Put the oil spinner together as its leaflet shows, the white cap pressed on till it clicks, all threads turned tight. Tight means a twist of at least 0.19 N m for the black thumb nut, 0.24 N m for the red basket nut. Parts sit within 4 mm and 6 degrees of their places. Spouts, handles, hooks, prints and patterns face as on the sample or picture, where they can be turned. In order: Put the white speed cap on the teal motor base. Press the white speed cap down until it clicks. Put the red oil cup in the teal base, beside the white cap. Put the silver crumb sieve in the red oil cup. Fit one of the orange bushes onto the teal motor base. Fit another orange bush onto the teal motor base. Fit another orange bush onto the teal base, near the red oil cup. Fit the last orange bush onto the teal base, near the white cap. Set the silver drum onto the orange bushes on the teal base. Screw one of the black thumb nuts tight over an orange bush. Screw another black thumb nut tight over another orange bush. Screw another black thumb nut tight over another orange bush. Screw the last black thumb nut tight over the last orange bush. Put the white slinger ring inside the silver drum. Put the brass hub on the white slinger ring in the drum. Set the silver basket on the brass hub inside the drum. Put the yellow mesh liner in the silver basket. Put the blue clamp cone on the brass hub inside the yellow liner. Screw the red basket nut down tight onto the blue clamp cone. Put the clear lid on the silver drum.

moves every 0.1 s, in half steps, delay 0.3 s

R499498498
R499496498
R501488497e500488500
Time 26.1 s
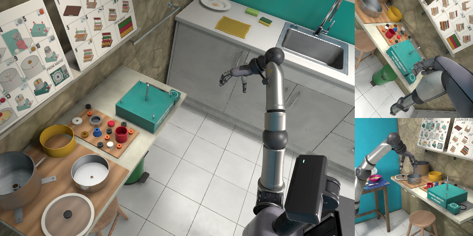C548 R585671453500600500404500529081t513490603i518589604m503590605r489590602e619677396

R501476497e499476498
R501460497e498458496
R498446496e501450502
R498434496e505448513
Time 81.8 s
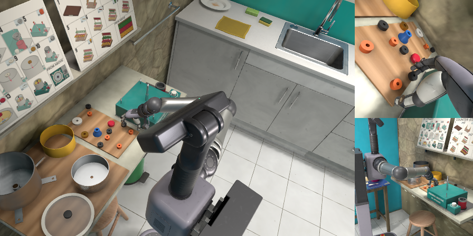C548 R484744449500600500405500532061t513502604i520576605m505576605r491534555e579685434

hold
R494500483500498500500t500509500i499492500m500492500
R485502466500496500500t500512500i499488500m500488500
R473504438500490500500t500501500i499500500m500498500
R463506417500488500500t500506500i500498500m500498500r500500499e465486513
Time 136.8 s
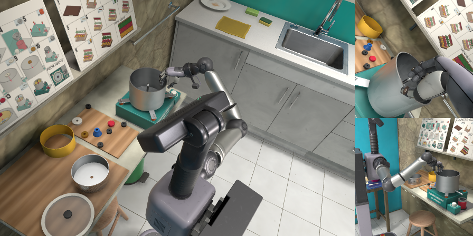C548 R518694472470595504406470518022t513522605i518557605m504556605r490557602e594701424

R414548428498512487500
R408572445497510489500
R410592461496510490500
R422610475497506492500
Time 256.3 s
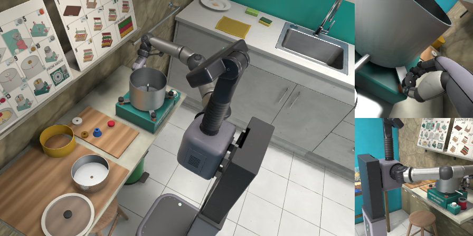C548 R489727516516598488440500420017t510524604i521553606m505555605r492534550e553681500

R497498500501506502500r500501499
Rt509529487
hold
hold
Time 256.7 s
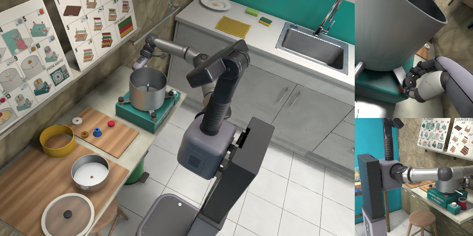C548 R489727516514598485428500430017t509524604i520552605m505555606r492535548e560681502

R497498500500516500500
R497498500500532500500
R498498501500544500500t509529487i497486494
R498498501500550500500e552504505
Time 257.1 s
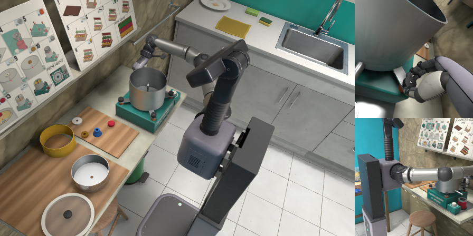C548 R489727516513598485427499431017t510524604i520552605m505555606r492536547e560681502

R498498501500552500500
R497498502500552500500
R498498504500552500500t510529487
R498498504500552500500
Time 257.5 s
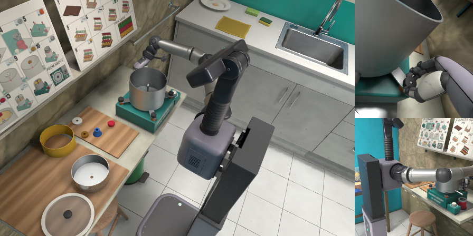C548 R489727516511598483416500446017t510524604i520552605m505555605r492536547e566681502

R498498504501554502500
R498498504501552502500
R498498504501538502500
hold
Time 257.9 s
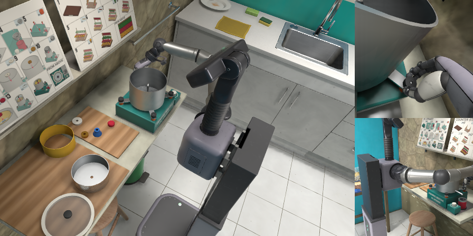C548 R489727515506598480404500470016t510524604i520551605m505555606r492536547e574681502

Rt512529487i497487495m499482491
R496498505500506500500
hold
hold
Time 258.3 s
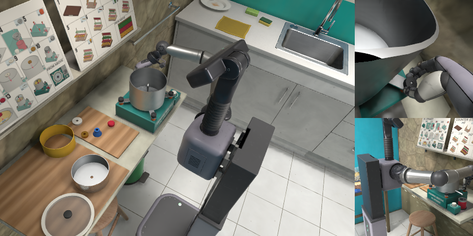C548 R489727515501598480400499491016t509525604i520551605m505556606r492536547e580682502

hold
R498496507t507516495i499494498m499490496
Rt499500500i501500500m500499500
R498494507t500499500i500502500m500501500
R498492507t500498500i499503500m500503500
R497478502502502499500t500497500i499503500m500504500
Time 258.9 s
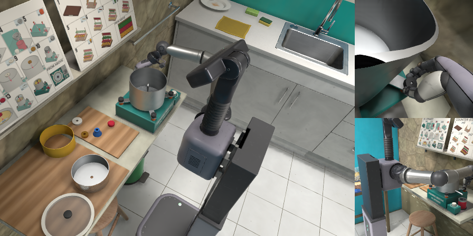C548 R489727515501598479400499493017t510524604i520551605m506556606r492536547e580682502

R491464502t501495500i499506500m500505500r500499502
R472452496504504499500t502496500i500506500m500502500r500499504
R449448494506506501500t503498500i500505500r500498505
R418454485508508501500i500502500r500499505e432472500
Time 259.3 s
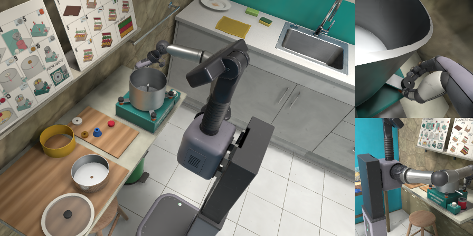C548 R488727516500598480400499494023t509521604i520555605m506558606r492536547e580681502

R390466476510512500500r500499504
R372488462512514499500r500500503
R367506449513516500500
R373526434513516500500
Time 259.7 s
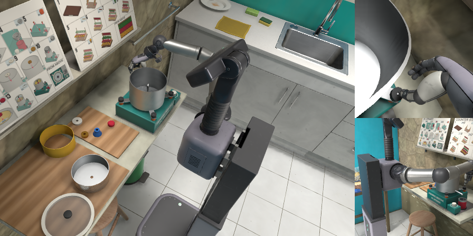C548 R482719516500598482400499497031t512517604i520561605m506561606r492534552e575677502

R383540424516516501500
R394554412514516499500e403482466
R405562407513516500500e405488462
R418570401511514501500e411492460
